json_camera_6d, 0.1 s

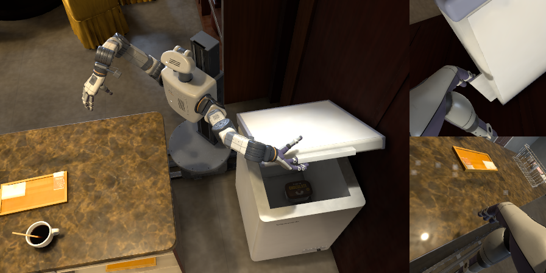R -477 -165 1700, 5 54 84, -69 63 -36, 96, tips 15 -12 123, 21 106 124, 4 106 125, -13 107 122, -28 104 102. L 384 55 1474, 90 -39 16, -25 -80 -55, 96, tips 15 12 123, 22 -100 126, 3 -114 123, -13 -107 122, -28 -104 102. Base. Camera 2352, -5 -54 -84
{"right": {"position": [-0.477, -0.165, 1.700], "rotation": [0.722, 0.564, -0.400, -0.690, 0.628, -0.360], "gripper": 0.096, "thumb": [0.015, -0.012, 0.123], "index": [0.021, 0.106, 0.124], "middle": [0.004, 0.106, 0.125], "ring": [-0.013, 0.107, 0.122], "little": [-0.028, 0.104, 0.102]}, "left": {"position": [0.384, 0.055, 1.474], "rotation": [-0.346, -0.458, 0.819, -0.248, -0.797, -0.551], "gripper": 0.096, "thumb": [0.015, 0.012, 0.123], "index": [0.022, -0.100, 0.126], "middle": [0.003, -0.114, 0.123], "ring": [-0.013, -0.107, 0.122], "little": [-0.028, -0.104, 0.102]}, "base": [0.000, 0.000, 0.000]}

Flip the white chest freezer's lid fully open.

{"right": {"position": [-0.477, -0.165, 1.700], "rotation": [0.722, 0.564, -0.401, -0.690, 0.628, -0.360], "gripper": 0.096, "thumb": [0.015, -0.012, 0.123], "index": [0.021, 0.106, 0.124], "middle": [0.004, 0.106, 0.125], "ring": [-0.013, 0.107, 0.122], "little": [-0.028, 0.104, 0.102]}, "left": {"position": [0.371, -0.004, 1.453], "rotation": [-0.369, -0.425, 0.827, -0.358, -0.756, -0.548], "gripper": 0.091, "thumb": [0.015, 0.012, 0.123], "index": [0.017, -0.101, 0.125], "middle": [0.004, -0.104, 0.126], "ring": [-0.013, -0.107, 0.122], "little": [-0.028, -0.104, 0.102]}, "base": [0.000, 0.000, 0.000]}
